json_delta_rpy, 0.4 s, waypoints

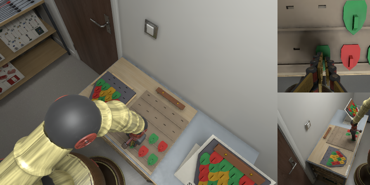R 419 -97 49, -12 0 -99, 3 -100 0, 4. Base. Camera 284 -223 1042, 36 29 -89, 65 -76 2

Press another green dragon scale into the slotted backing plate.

{"arm": {"position": {"x": 0.7, "y": 0.8, "z": 13.4}, "grip": 0.00}}
